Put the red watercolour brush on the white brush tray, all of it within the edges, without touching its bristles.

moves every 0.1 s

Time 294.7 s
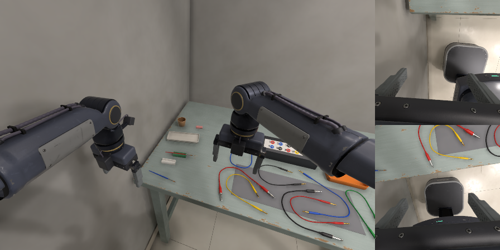C537 R537608342500600500592500460110e568546270 L452614335500600499592500460110e434541260

R500499499 L500499499500500500460
L502500502500496500460
L504503508500491500460
L507507518501486500500
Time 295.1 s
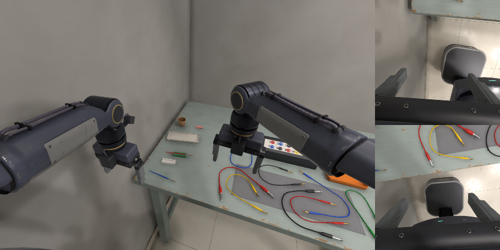C537 R537608342500600500592500460110e568546271 L453615337500600499595500468103e434540262

L509510527501483500500
L511512534501481500460
L513514538500480500460
L513515539500480500460
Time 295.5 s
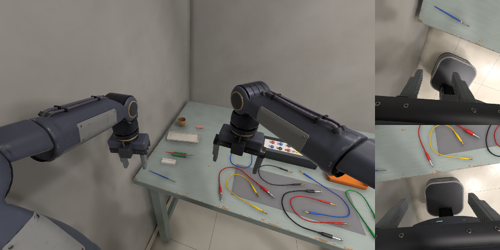C537 R537608342500600500592500460110e568546271 L458620352500600499600500496046e436540278

L513515539501480500473
L512515538501480500500
L513516539501480500500
L513517539501480500500
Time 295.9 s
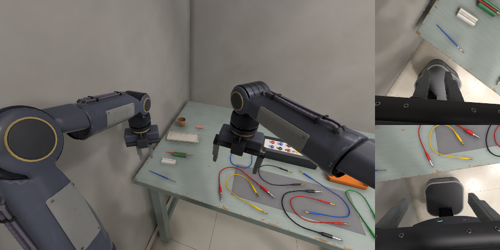C537 R536608342500600500592500460110e568546270 L462627367500600499598500521026e440543296

L513517538501480501500
L513517537501480501500
L513519538501480500500
L513520538502480500500
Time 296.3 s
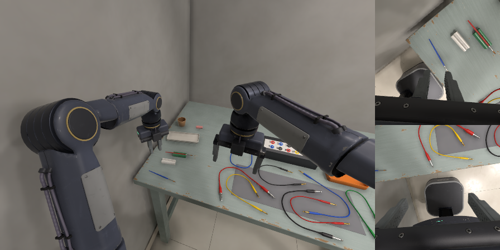C537 R536608342500600500592500460110e568546270 L468636386499600499585501552026e446549313

L512520537502480500500
L512520535501481500500
L512522535501480500500
L512524534501481500500
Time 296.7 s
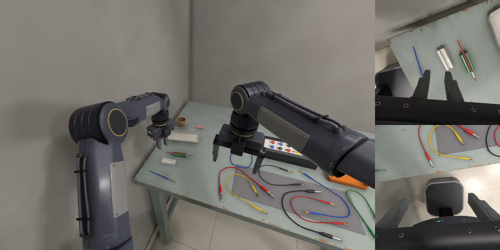C537 R536608342500600500592500460110e568546270 L473645401499600500567501574026e453559327

L511526533501480500500
L510528530501480500500
L509530527501480500500
L507529521501481500500
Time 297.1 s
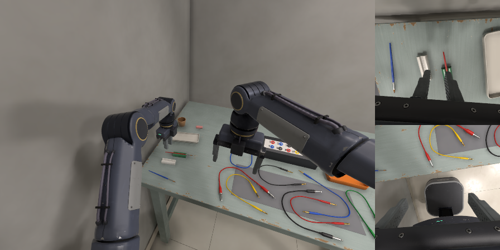C537 R536608342500600500592500460110e568546270 L477658413499600500543501590026e461572339

L505527514501481500500
L502520507501482501500
L501513502501484500500
L501506500501489500500
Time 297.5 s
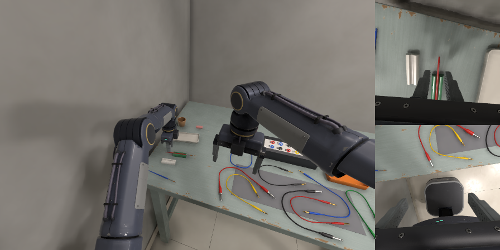C537 R536608342500600500592500460110e568546270 L478666417498600500519500598026e465580344

hold
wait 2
L500499498
hold
L500502499
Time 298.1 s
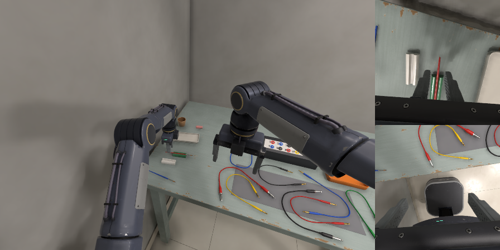C537 R536608342500600500592500460110e568546270 L478666417498600500517500599026e465580344

L501506499
L501511499500501500500
L501514499500502500500
L500513499
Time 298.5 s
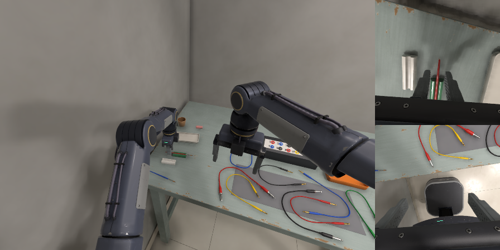C537 R536608342500600500592500460110e568546270 L478672417498600500519501598026e465582345

L500509499
L501504499
hold
hold
L500499499
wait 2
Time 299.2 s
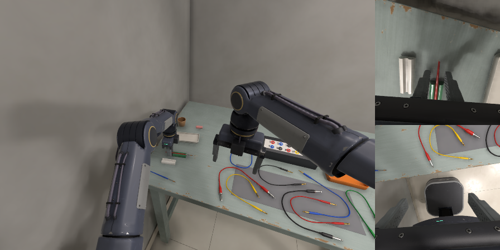C537 R536608342500600500592500460110e568546270 L478674417498600500519500598026e465583346

L500498498
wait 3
L501499498500500500474
hold
hold
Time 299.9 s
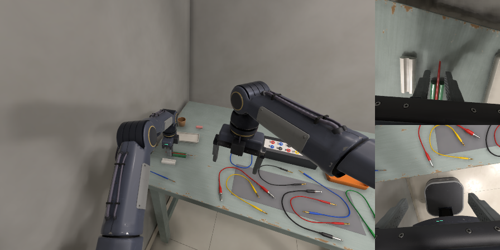C537 R536608342500600500592500460110e568546270 L478673416498600500519500598026e465583346

hold
hold
hold
L500498499
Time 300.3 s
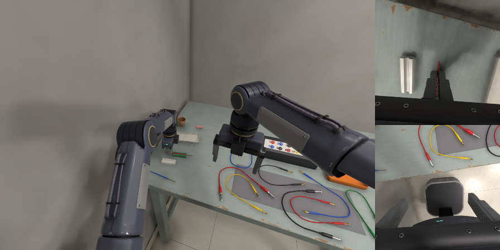C537 R536608342500600500592500460110e568546270 L478673417498600500519500598003e465583346

L500494500
L501488502501500500500
L502481510504500500500
L504477520508500500500
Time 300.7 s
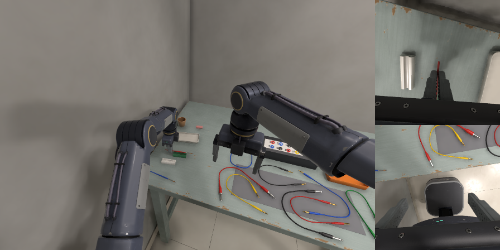C537 R536608342500600500592500460110e568546270 L478669419498600502519498598003e465582345

L505478532511499499500
L506483541514499499500
L507491545515499499500
L507496546515499500500
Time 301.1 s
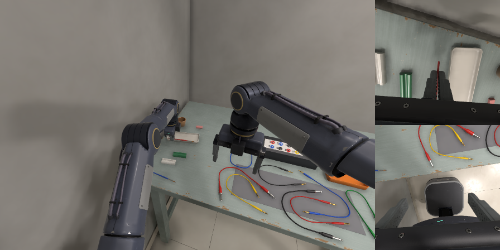C537 R536608342500600500592500460110e568546270 L481662435499598520517481597003e468587347

L506503541514498500500
L505508533513499499500
L503510520510499499500
L501508509
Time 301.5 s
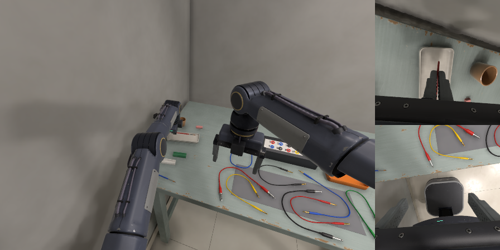C537 R536608342500600500592500460110e568546270 L483665449500593536515465592003e471598351

L501504502502500500500
hold
hold
L500499498
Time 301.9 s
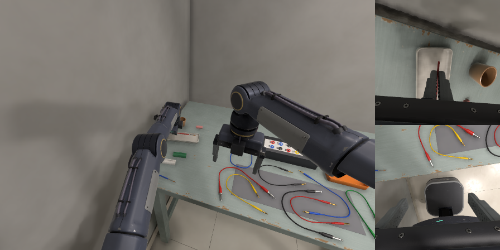C537 R536608342500600500592500460110e568546270 L483667450500593537515463592003e471599351

L500500499
L500504499
L500508498
L500511498
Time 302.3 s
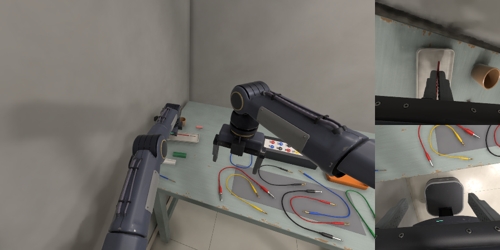C537 R536608342500600500592500460110e568546270 L483669450500593537515463592003e471600351

L500511499
L501508499
L501505498
hold
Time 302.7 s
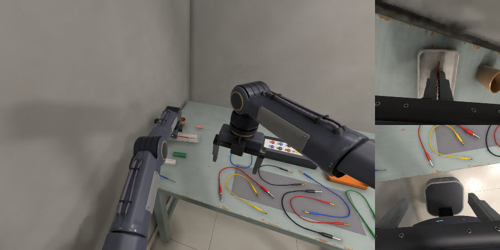C537 R536608342500600500592500460110e568546270 L483673450500593537515463592003e471602352

hold
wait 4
L501498498
hold
hold
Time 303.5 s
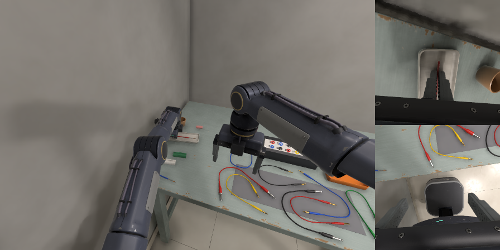C537 R536608342500600500592500460110e568546270 L483673450500593537515463592003e471602352

hold
L500499498500500500510
L500499498500500500508
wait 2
L500497499
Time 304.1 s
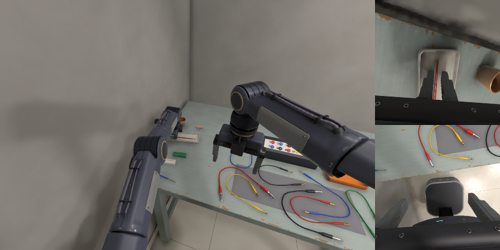C537 R536608342500600500592500460110e568546270 L483673450500593537515463592013e471602352

L501493498
L501487497
L503476494
L505468490
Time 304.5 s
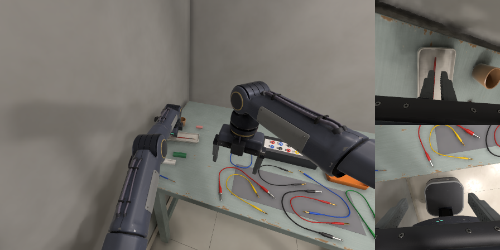C537 R536608342500600500592500460110e568546270 L483668449500593537515463592011e471598351

L509464481
L513464473e498453482
L516469467
L517478467
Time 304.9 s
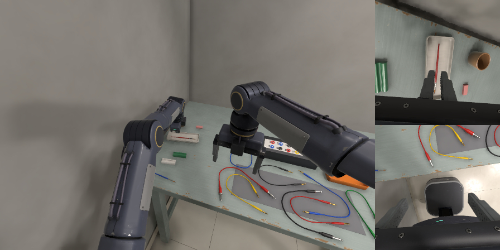C537 R536608342500600500592500460110e568546270 L488654439500593538515463592011e470579343

L513487474
L509492482
hold
L501498497
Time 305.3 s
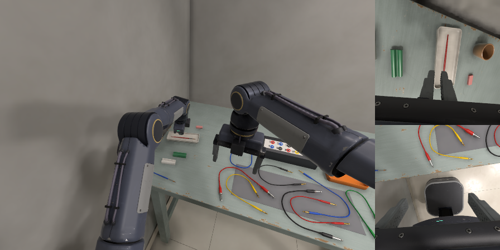C537 R536608342500600500592500460110e568546270 L492650432500593538515463592011e471571338

hold
hold
hold
hold
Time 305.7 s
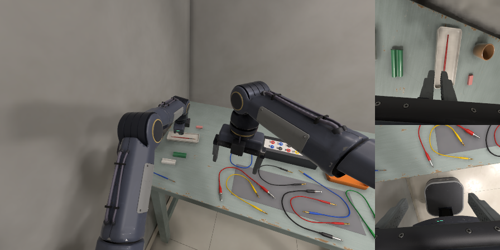C537 R536608342500600500592500460110e568546270 L492650432500593537515463592011e471571338

hold
hold
hold
hold
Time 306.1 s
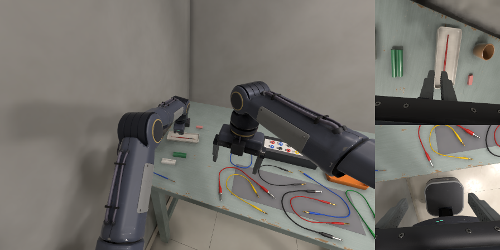C537 R536608342500600500592500460110e568546270 L492650432500593537515463592011e471571338

done
